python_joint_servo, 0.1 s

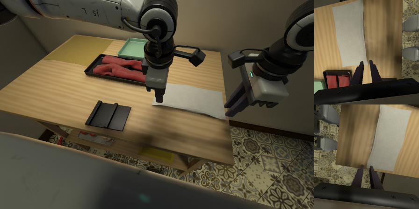R joints 85 42 -73 114 89 -102 157, 416 -162 84, 5 0 -100, 100 7 5, 22. L joints 109 28 -101 112 -83 81 -3, 416 78 82, 14 1 -99, -99 -7 -14, 22. Torso joints 312. Base. Head 14 54. Camera 140 18 421, 56 14 -81, 25 -97 0
right.servo_j([1.484, 0.733, -1.281, 1.993, 1.556, -1.787, 2.748])
right.gripper.move(0.022)
left.servo_j([1.902, 0.482, -1.764, 1.962, -1.456, 1.420, -0.046])
left.gripper.move(0.022)
torso.move(0.312)
base.move(0.000, 0.000, 0.000)
head.move(0.251, 0.948)

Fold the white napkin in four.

right.servo_j([1.475, 0.767, -1.276, 1.990, 1.561, -1.784, 2.577])
right.gripper.move(0.019)
left.servo_j([1.899, 0.436, -1.780, 1.903, -1.440, 1.411, 0.070])
left.gripper.move(0.026)
torso.move(0.315)
